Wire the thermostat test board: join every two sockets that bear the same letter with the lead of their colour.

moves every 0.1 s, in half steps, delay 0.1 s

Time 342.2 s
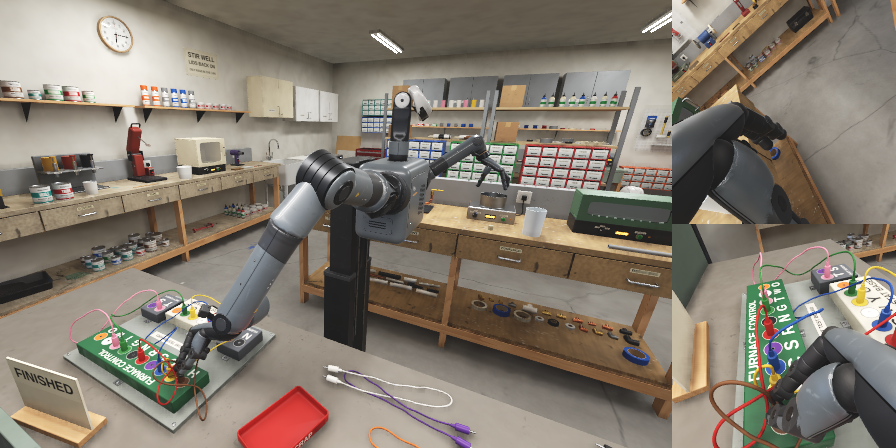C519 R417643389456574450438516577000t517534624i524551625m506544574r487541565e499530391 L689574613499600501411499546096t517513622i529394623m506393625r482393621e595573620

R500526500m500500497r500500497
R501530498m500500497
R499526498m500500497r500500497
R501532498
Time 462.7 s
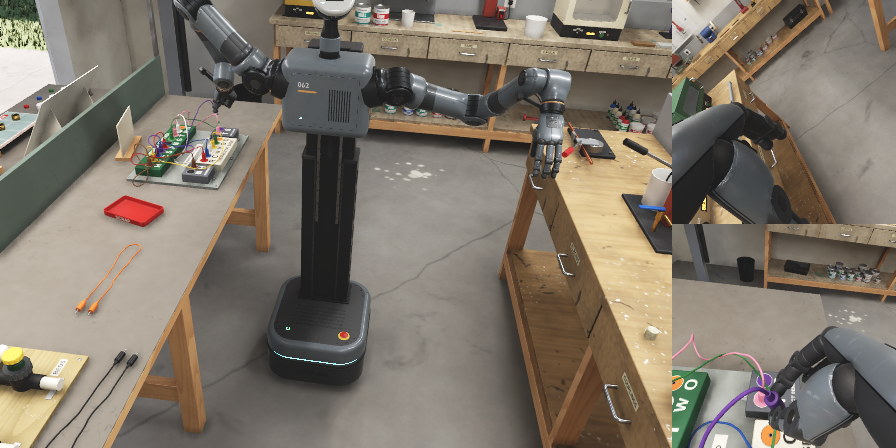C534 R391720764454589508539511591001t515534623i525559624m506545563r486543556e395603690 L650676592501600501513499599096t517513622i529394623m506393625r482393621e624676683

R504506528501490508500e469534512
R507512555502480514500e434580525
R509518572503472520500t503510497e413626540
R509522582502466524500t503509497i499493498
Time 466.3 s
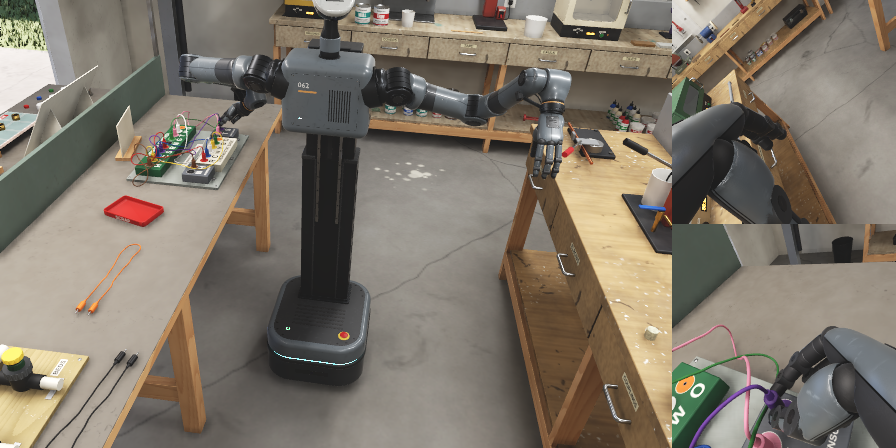C534 R390746791428566477491525597001t515535623i525559625m506545563r486543556e382665721 L650676592500600501513499599096t517513622i529394623m506393625r482393621e624676683

R500506500
R500506500
R500506497
R500508497t503509497i499490496
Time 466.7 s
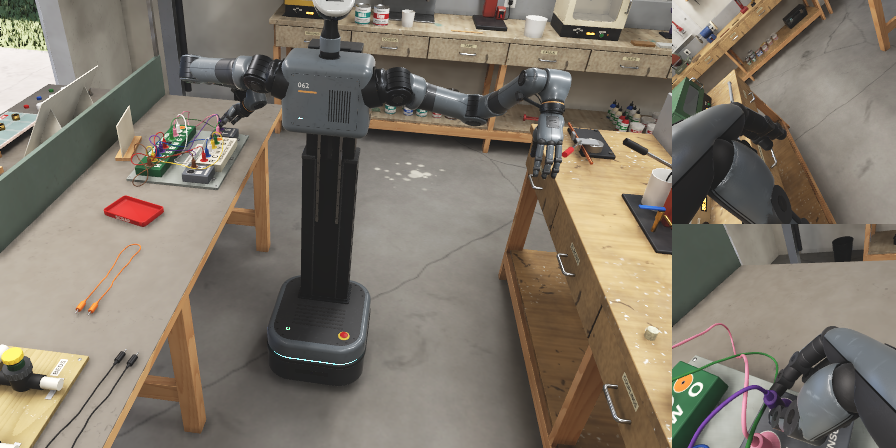C534 R390748791428566477491525597001t515535623i525559625m506545563r486543556e382665722 L650676592500600501513499599096t517513622i529394623m506393625r482393621e624676683

R500500500t503511496i499488495
Rt503512496
Rt503513496
hold
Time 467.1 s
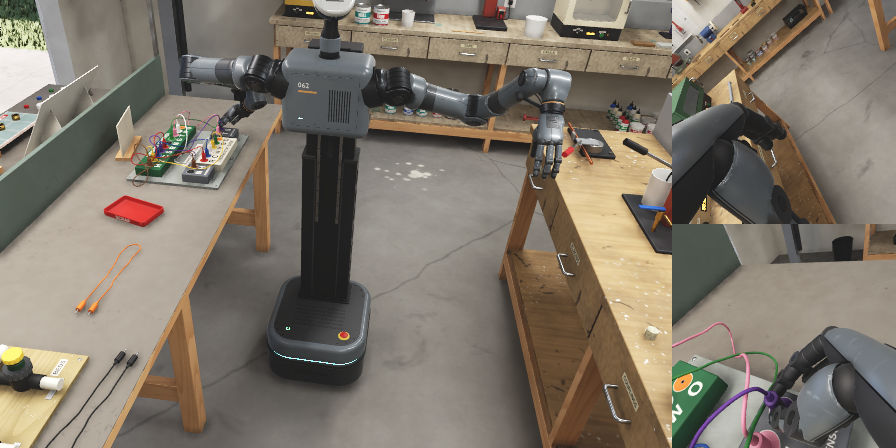C534 R390748791428566477491525597000t515535623i525558625m506545563r486543556e382665722 L650676592500600501513499599096t517513622i529394623m506393625r482393621e624676683

hold
hold
Rt504508498i500492498
R500502500i500493498
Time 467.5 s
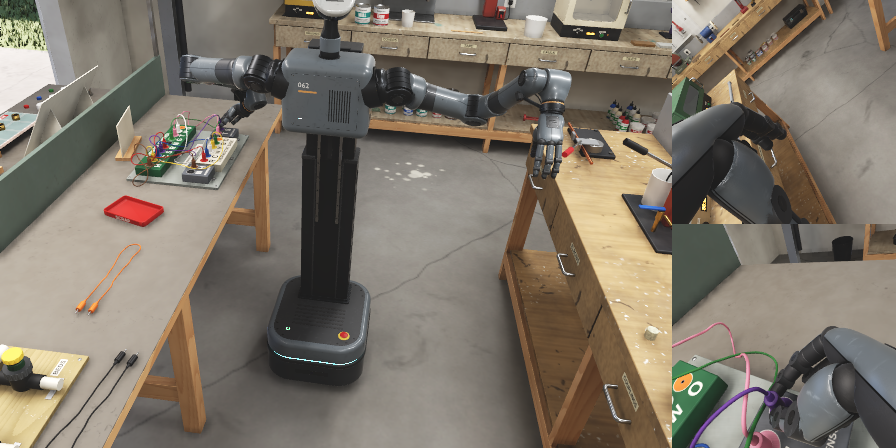C534 R390748791428566477491525597000t515535623i525559625m506545563r486543556e382665722 L650676592500600501513499599096t517513622i529394623m506393625r482393621e624676683

R498504499
R498506499
Ri499491497
R501508498t502511497i499490496
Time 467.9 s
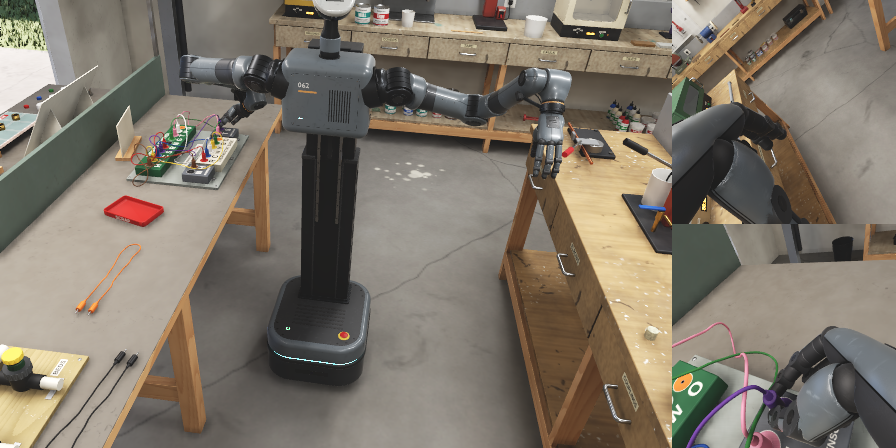C534 R390748791428566477491524597001t516535623i525559625m506545563r486543556e382666722 L650676592500600501513499599096t517513622i529394623m506393625r482393621e624676683

R498510499t502513496i499488495
R498510499t502515495i499487495
R498508499t503516494i499485494
R498510499t504518494i499484494
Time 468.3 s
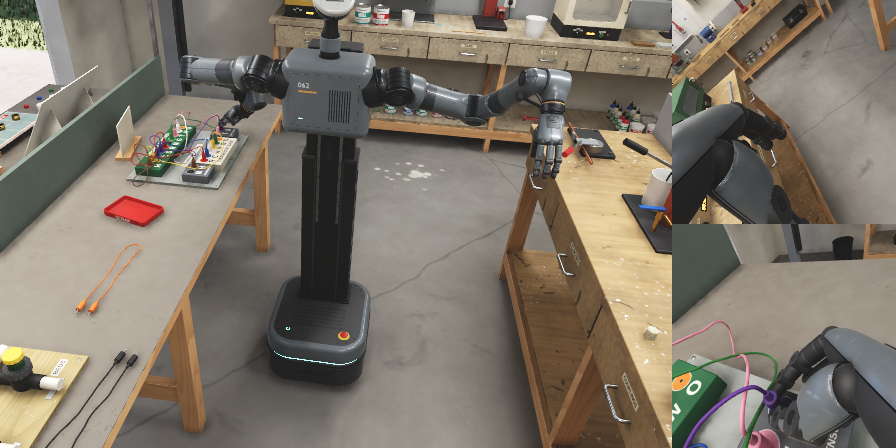C534 R390749791428566477491524597000t515535623i525558624m506545563r486543556e382666722 L650676592500600501513499599096t517513622i529394623m506393625r482393621e624676683

R498510499
hold
Ri499484493
hold
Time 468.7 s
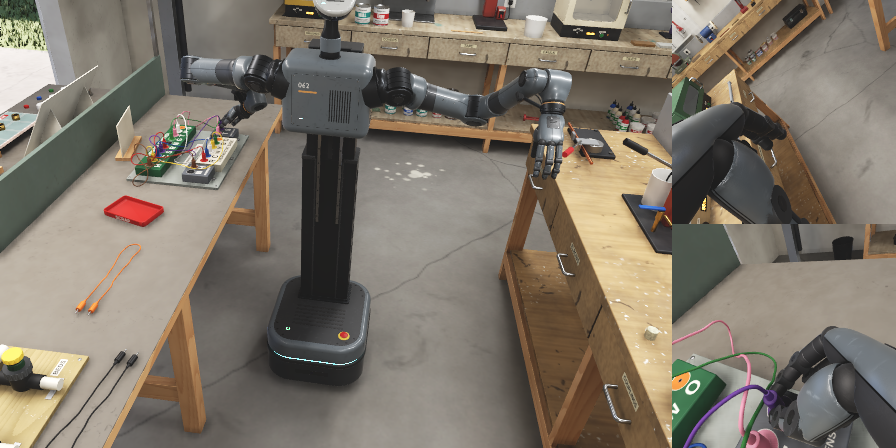C534 R390749791428566477491524597000t515535623i525558625m506545563r486543556e383666722 L650676592500600501513499599096t517513622i529394623m506393625r482393621e624676683

hold
R499500502500500500500
hold
R497502500
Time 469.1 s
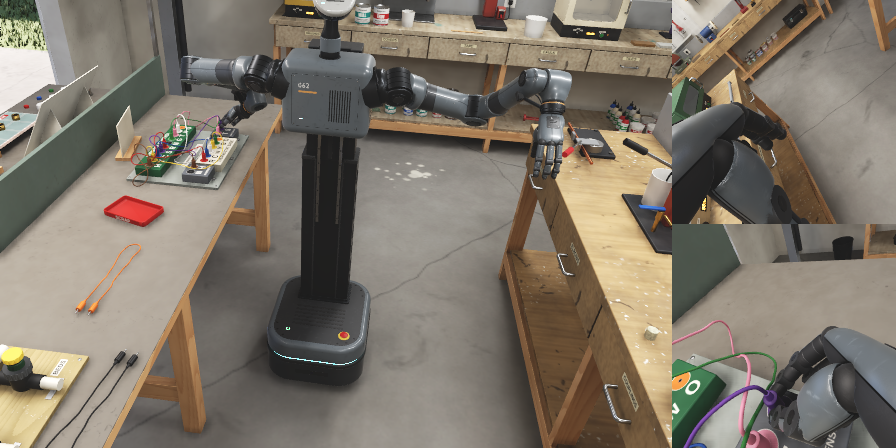C534 R390749791428566477491524597000t515535623i524558624m506545563r486543556e383666722 L650676592500600501513499599096t517513622i529394623m506393625r482393621e624676683

hold
R500500500
hold
hold
